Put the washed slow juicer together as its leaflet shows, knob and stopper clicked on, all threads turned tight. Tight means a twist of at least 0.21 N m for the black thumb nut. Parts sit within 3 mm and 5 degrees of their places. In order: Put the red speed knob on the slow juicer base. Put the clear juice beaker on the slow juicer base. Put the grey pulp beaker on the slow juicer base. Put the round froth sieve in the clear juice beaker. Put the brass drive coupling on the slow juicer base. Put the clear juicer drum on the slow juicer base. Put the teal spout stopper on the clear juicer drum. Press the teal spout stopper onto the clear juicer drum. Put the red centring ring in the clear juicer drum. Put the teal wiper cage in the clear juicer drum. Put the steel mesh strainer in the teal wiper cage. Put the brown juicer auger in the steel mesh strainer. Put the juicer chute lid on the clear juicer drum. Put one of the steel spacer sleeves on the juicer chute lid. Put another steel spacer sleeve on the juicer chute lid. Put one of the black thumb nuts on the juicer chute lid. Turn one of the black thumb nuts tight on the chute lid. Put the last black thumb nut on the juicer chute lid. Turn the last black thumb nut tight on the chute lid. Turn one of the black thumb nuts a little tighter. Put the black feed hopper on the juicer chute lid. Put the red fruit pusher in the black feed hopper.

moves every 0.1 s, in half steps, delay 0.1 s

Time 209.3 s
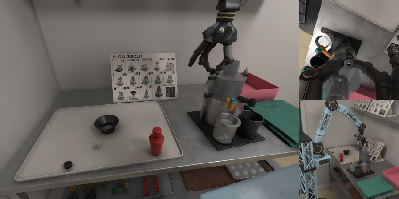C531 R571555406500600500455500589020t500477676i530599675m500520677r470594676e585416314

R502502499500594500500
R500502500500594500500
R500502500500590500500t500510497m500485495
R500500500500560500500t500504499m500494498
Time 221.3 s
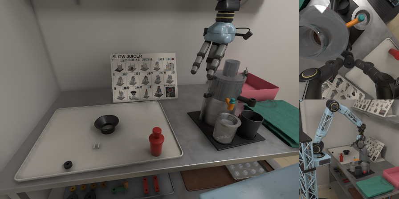C531 R571555406500600500443500418025t500475676i530624657m500523678r470625657e596417316

R500500500500474500500t500507498i500496504m500489496r500495504
R500500500500544500500t500511496i500493506m500482493r500493506
R500498500500586500500t500512495i500493506m500480492r500493506
R500498500500594500500t500513495i500492506m500479492r500492506
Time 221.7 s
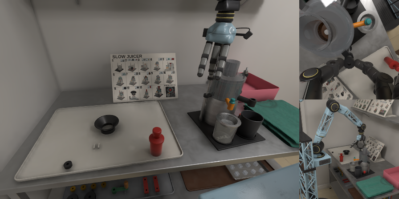C531 R571555406500600500447500415021t500477676i530620662m500521678r470620661e597418316

R500498500500594500500i500492506m500480492r500492506
R500498500500594500500i500492506r500492506
R500498500500594500500i500492505r500492505
R500498500500592500500i500493505r500492505
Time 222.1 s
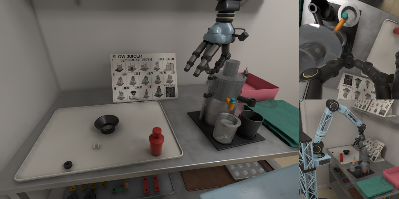C531 R571555406500600500406500466020t500477675i530611668m500521678r470611668e593417315

R500498500500592500500i500495503r500492505
R498498501500592500500i500496502r500492504
R498498501500592500500i500499500r500494503
R498498501500592500500i500498501r500496502
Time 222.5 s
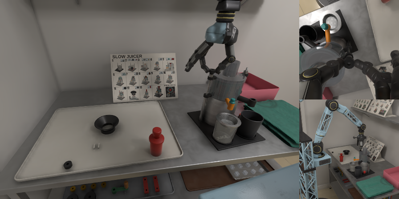C531 R571555406500600500405500530020t500477675i530603673m500520678r470600674e589417315

R498498499500592500500i500496502r500496502
R500498500500592500500
R498498501500592500500
R498498501500592500500i500497501r500498501
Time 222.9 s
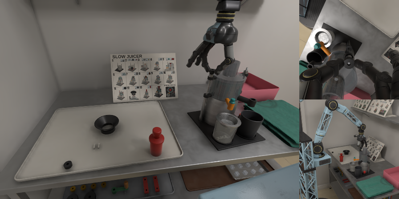C531 R571555406500600500443500582020t500477675i530600674m500520678r470596676e585416314

R498498501500592500500
R498498501500592500500i500497501r500499500
R498498501500592500500i500497501
R498498501500586500500t500510497i500498501m500485495
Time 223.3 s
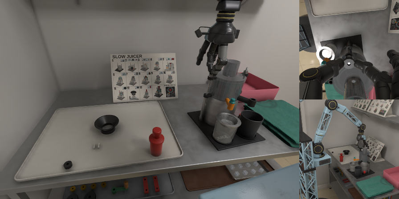C531 R571555406500600500505500600020t500477675i530597675m500520678r470594677e582416314

R498496501500556500500t500503499i500501500m500495498
Rt500499500i500502499m500501500
R498498501500504500500
R498500501500494500500t500499500
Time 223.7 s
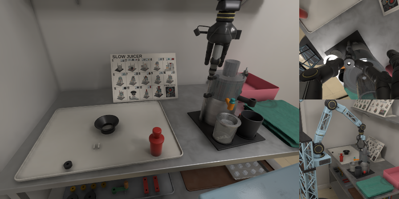C531 R571555406500600500537500593023t500475676i530597675m500522678r470595676e580416314

R500500500500462500500m500500499
R500500500500428500500t500497500m500502500
R500500500500410500500t500495500m500504500
R500500500500408500500m500504500
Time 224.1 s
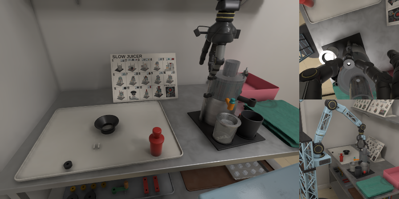C531 R571555406500600500506500600027t500473676i530597675m500524678r470595676e581416314

R502500499500408500500t500498500i500505498r500506498
R502500499500408500500i500514492r500518491
R500500500500408500500i500519488r500519489
R500500500500408500500i500516489r500518487e524502504
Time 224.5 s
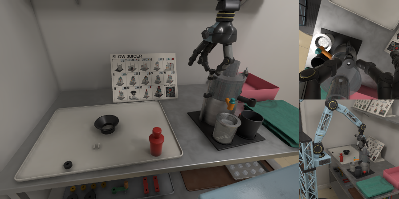C531 R571555406500600500444500583033t500471676i530606671m500527678r470607671e584416314

R500500500500408500500i500513490
R502500499500408500500i500509493r500509492
R500500500500408500500r500508493
R500500500500408500500r500508493
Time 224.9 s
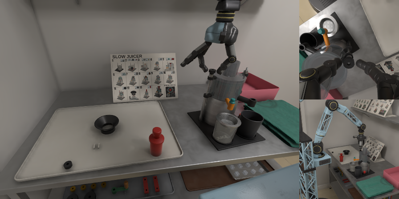C531 R571555406500600500405500531033t500471676i530622659m500527678r470615665e588416315

R500500500500408500500i500501499
R500500500500408500500r500507494
R500500500500408500500t500502500m500499500r500507494
R500500500500408500500t500505500m500496500
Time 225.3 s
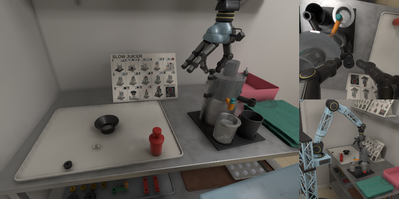C531 R571555406500600500406500466033t500471676i530624657m500527678r470619662e592417315

R500500500500408500500
R500500500500406500500t500505500m500496500
R500500500500406500500t500502500m500496500
R500500500500414500500t500501500m500499500
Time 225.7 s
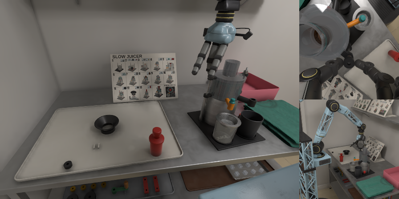C531 R571555406500600500446500416025t500475676i530624657m500523678r470623658e596417316

R500500500500446500500t500505498i500498502m500492497r500499500
Rt500510496i500493506m500485494r500496504
Rt500513495i500493506m500481492r500492506
Ri500492506m500482493r500492506
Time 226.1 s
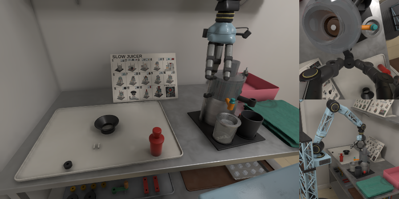C531 R571555406500600500476500403021t500477675i530620660m500521677r470619662e598418316

Rt500512496i500492506m500481493r500492506
R500498500500524500500i500492506r500492505
R500498500500560500500i500492505r500492505
R500498500500586500500i500492505r500493504
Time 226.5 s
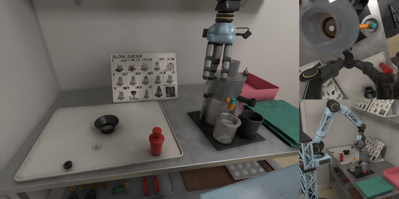C531 R571555406500600499465500406020t500477675i530611668m500521677r470609669e598418316

R500498500500594500500i500492505r500492504
R500498500500594500500i500492505r500493504
R500498500500592500500i500492504r500493503
R500498500500592500500i500495502r500494503
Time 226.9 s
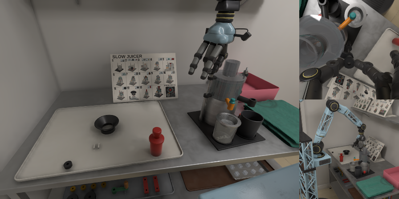C531 R571555406500600499415500447020t500477675i530601674m500521677r470600674e594417316

R500498500500592500500
R500498500500592500500i500497501m500482493
R499498498500592500500
R498498499500592500500
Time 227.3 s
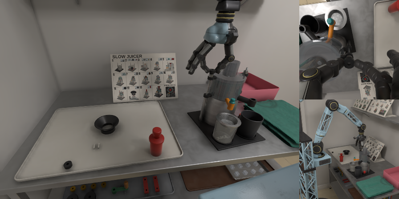C531 R571555406500600500400500509020t500477675i530596675m500521677r470595676e590417315

R498498501500592500500
R498498501500594500500
R498498501500594500500
R498498501500592500500
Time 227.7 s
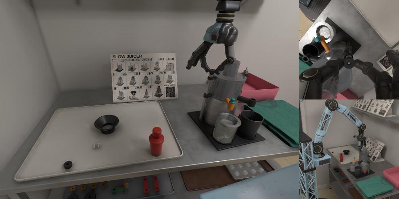C531 R571555406500600500427500568020t500477675i530595676m500520677r470595676e586416315

R498498501500592500500
R498498501500592500500
R498498501500592500500
R498498501500592500500
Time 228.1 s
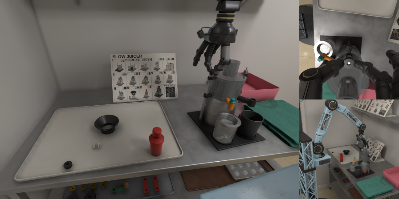C531 R571555406500600500484500599020t500477675i530595676m500520677r470595676e583416314

R498498501500590500500t500511496m500484494
R498496501502566499500t500505499m500493498
R498496501502532499500t500499500m500500501
Rm500501500
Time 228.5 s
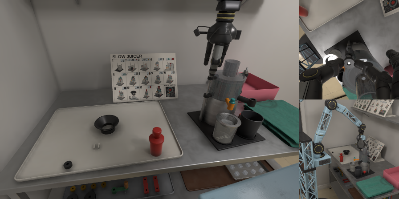C531 R571555406500600500537500593021t500476676i530595676m500521678r470595676e580416314

R498500501500498500500
R498502501500472500500t500499500m500500499
R498502501500438500500t500498499m500501499
R500500500500414500500t500496499m500503499
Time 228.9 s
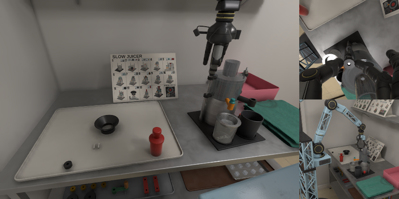C531 R571555406500600500526500597025t500475676i530595676m500523678r470595676e580416313

R502500499500408500500m500503500
R502500499500406500500t500497500m500502500
R500500500500406500500t500499501i500510495r500510495
R500500500500408500500i500519489m500501501r500517491
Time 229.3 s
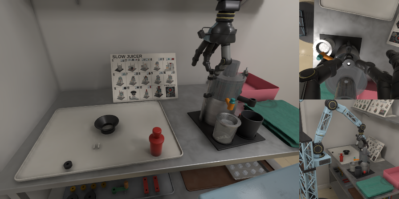C531 R571555406500600500462500592031t500471675i530595676m500525677r470595676e583416314

R502500499500408500500i500520488m500502501r500517490e524502504
R502500499500408500500i500518488r500515490
R501500502500408500500i500511492r500512491
R498500501499408498500i500507494r500510492
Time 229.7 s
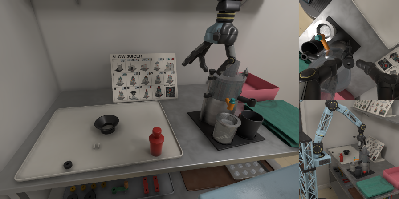C531 R571555406499600500413499550033t500471676i530619662m500527678r470616664e587416314

R498500501499408498500i500504497r500506494
R502500499500408500500t500499500
R502500499500408500500r500503497
R502500499500408500500t500501500m500499500r500504496
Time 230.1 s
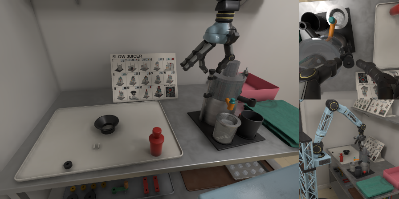C531 R571555406500600500401500487033t500471676i530624657m500527678r470620661e590417315

R500500500500408500500t500504500m500496500
R500500500498408501500t500505500m500495500
R500500500500408500500t500505500m500495500
R500500500500406500500t500505500m500495500
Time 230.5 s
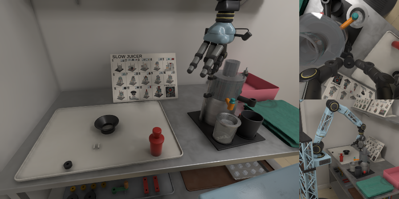C531 R571555406500600499429500429026t500474676i530624657m500524678r470620661e594417316

R500500500500410500500t500503499m500495498r500504496
R500500500500466500500t500507497i500496504m500488495r500501499
R500500500500538500500t500511495i500493506m500481492r500498502
R500498500500586500500t500511496i500493506m500481493r500495504
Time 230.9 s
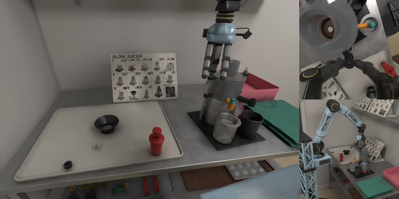C531 R571556406500600500463500407021t500477675i530622659m500521677r470618663e598418316

R500498500500598500500t500512496i500492506m500481493r500494505
R500498500500598500500i500492506r500493505
R500498500500594500500i500492506
R500498500500592500500i500492505r500497502
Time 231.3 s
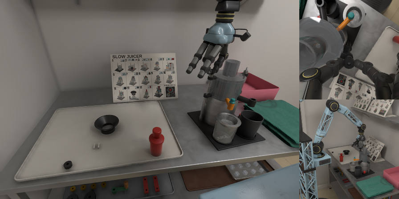C531 R571556406500600499413500451020t500477675i530613667m500520677r470610669e593417316

R500498500500592500500i500493504
R500498500500594500500
R500498500500594500500i500494503r500502499
R500498500500592500500i500493504
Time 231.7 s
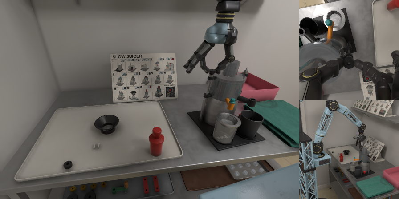C531 R571556406500600500401500515020t500477675i530605672m500520677r470606671e589417315

R498498501500592500500
R498498501500592500500i500495502
R498498501500592500500
R498498499500592500500
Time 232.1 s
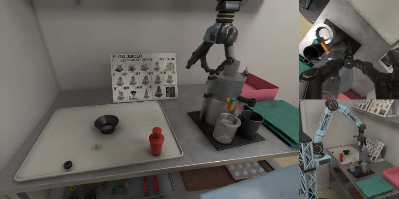C531 R571556406500600500430500572020t500477675i530597675m500520677r470608670e586416315

R499498498500592500500i500498501
R498498501500592500500
R498498501500592500500
R498498501500592500500
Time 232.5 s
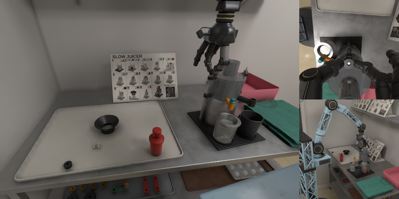C531 R571556406500600500489500599020t500477675i530595676m500520677r470608670e583416314

R498498501500586500500t500510497m500486495
R498496501500556500500t500503499m500495499
R498496501502522499500t500499500m500501500
hold
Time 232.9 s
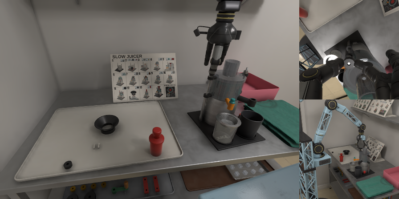C531 R571555406500600500537500593022t500476676i530595676m500521678r470608670e580416314

R498500501500492500500t500499500
R500502500500462500500m500500499
R500502500500430500500t500497500m500502500
R499500498500410500500t500496500m500504500
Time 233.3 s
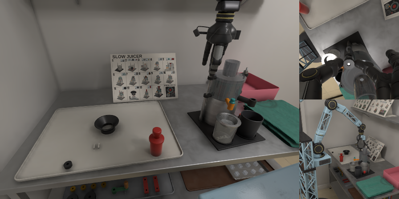C531 R571556406500600500522500598025t500474676i530595676m500522677r470608670e580416314

R500500500500408500500t500496500m500504500
R502500499500408500500t500498500i500504498r500502499
R502500499500408500500i500516491r500509493e524500504
R500500500500408500500i500520488r500507494
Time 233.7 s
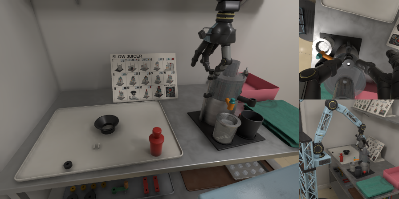C531 R571555406500600500458500591032t500471676i530597675m500526678r470610669e583416314

R501500502500408500500i500516490
R500500500500408500500i500514490r500512490
R500500500500408500500i500510492m500501501r500514489
R502500499500408500500i500508494
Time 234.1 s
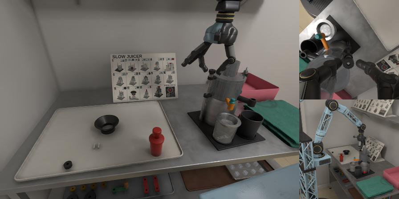C531 R571556406499600500411500546033t500471676i530618662m500527678r470614666e587416315

R500500500500408500500i500505496
R500500500499408498500
R500500500499408498500
R500500500500408500500t500502500m500497500
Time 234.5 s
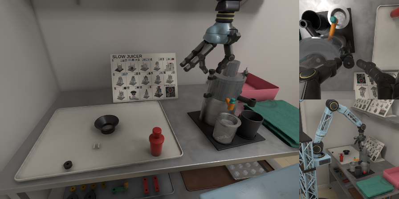C531 R571555406500600500402500482034t500471676i530623658m500528678r470623659e591417315

R500500500500408500500t500505500m500494500
R502500499500408500500
R500500500500406500500t500505500m500494500
R500500500500406500500t500501500m500498500
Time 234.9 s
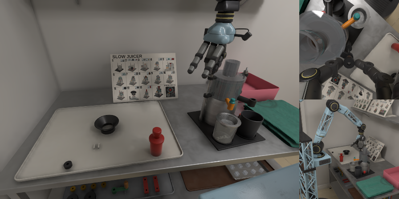C531 R571556406500600500433500426026t500474676i530622659m500523679r470623658e594417316

R500500500500414500500t500505499i500501499m500491497r500500499
R500500500500446500500t500509496i500497502m500484493r500496503
Rt500513495i500493505m500479491r500493506
R500498500500498500500i500492506m500480492r500493505
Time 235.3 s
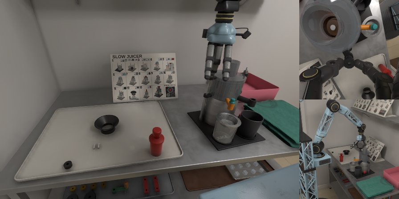C531 R571556406500600500476500403021t500477675i530618663m500521678r470617663e598418317

Rt500512496i500495504m500479492r500495504
Ri500498501m500480492r500495503
Rr500493504
Ri500499500
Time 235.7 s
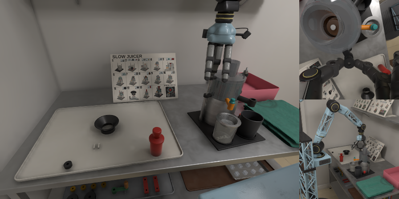C531 R571556406500600500476500403020t500477675i530609670m500520678r470610669e598418317

R501496502i500495503r500493504
Ri500493504r500492504
hold
Ri500495503r500494503
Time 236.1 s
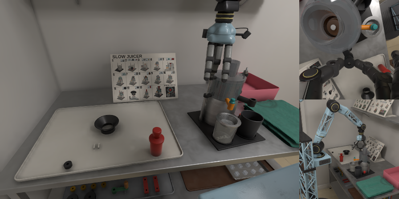C531 R571556406500600500476500403020t500477675i530604672m500521678r470601674e598418317

Ri500496502r500495502
hold
R500496500500524500500
R500496500500560500500i500498501
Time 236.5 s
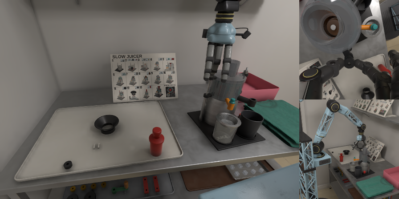C531 R571556406500600500475500403020t500477675i530599675m500521678r470595676e598418317

R500496500500586500500
R500496500500594500500
R500496500500594500500
R500496500500592500500
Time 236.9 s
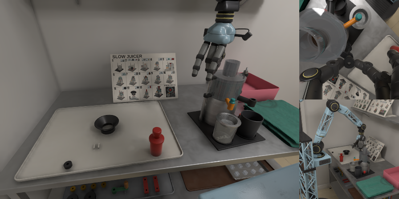C531 R571556406500600499425499434020t500477675i530598676m500521678r470595676e595417316

R500496500500592500500
R500496500500592500500
R500496500500592500500
R500496500500592500500
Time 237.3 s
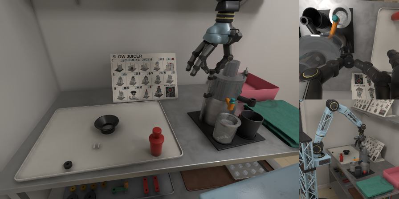C531 R571556406500600499400500493020t500477675i530597676m500520678r470595676e591417316

R499496498500594500500
R499496498500594500500
R499496498500592500500
R500496500500592500500
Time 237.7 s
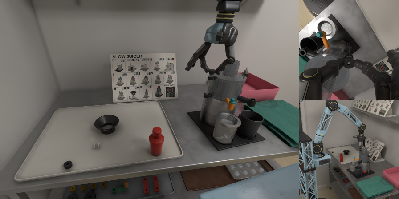C531 R571556406499600500417500556020t500477676i530597676m500520678r470595676e587416315

R498496501500592500500
R498496499500592500500
R498496499500592500500
R498496501500592500500
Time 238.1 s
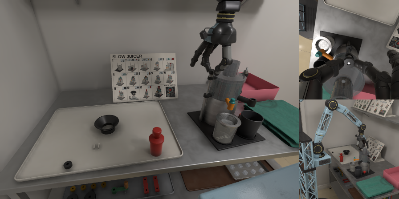C531 R571556406499600500468500595020t500477676i530597676m500520678r470595676e584416314

R498496501500592500500
R498496501500592500500i500499500m500483494
R498494501502566499500t500505498m500492497
R496494501502530499500t500499500i500501500m500500499
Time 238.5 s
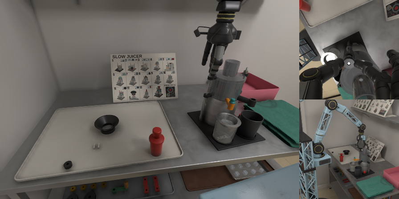C531 R571556406500600500531500595020t500477676i530597676m500520678r470595676e581416314

Ri500501500m500501500
R498498501
R500502500500474500500t500499500
R500502500500438500500t500498500m500501500
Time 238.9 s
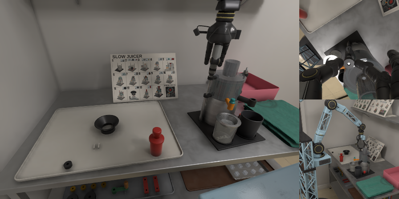C531 R571555406500600501536499593024t500475676i530598676m500522678r470595676e580416313

R500502500500414500500t500495500i500505497m500505500r500505497
R502500499500408500500t500494500i500514491m500506500r500517491
R502500499500406500500i500516490m500504500r500520488
R502500499500406500500t500499500i500516489r500516490
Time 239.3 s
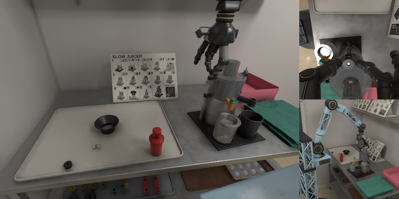C531 R571555406499600500478499598034t500470676i530606671m500527678r470605671e582416314

R500500500499408498500t500501500i500513490r500513491e522502504
R500500500499408498500i500510492r500510492
R500500500500408500500i500507495r500507494
R500500500500408500500i500504497
